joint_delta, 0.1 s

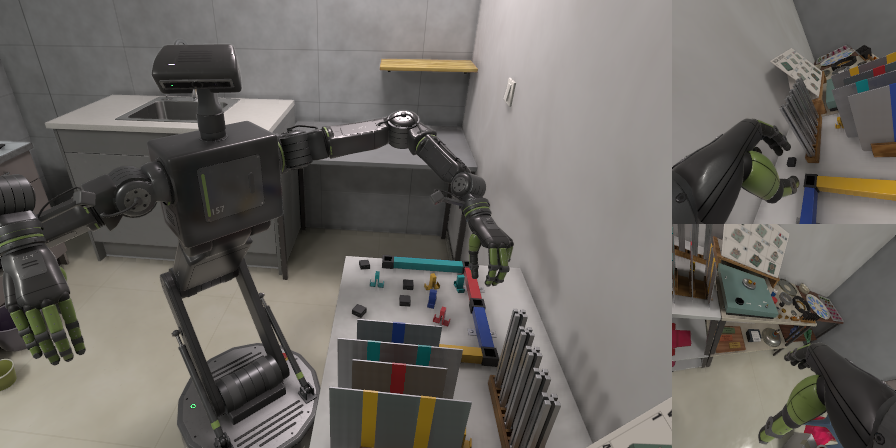R joints -1 77 41 123 83 -97 25, 357 -414 308, 0 0 -100, 100 0 0, 96, tips 15 -12 123, 21 106 124, 4 106 125, -13 107 122, -28 104 102. L joints 110 66 -122 84 124 -23 -16, 603 357 201, 25 -27 -93, -92 24 -32, 39, tips 15 -20 124, 24 -73 125, 6 -74 125, -10 -40 66, -22 -39 60. Torso joints 392. Base. Camera 1023 -381 793, -69 52 -50, 61 80 0

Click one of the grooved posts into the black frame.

R501502500499502500501500 L557455430501368530759499t500500500i500500500m500500500r500500500l500500500 T499 B500500500
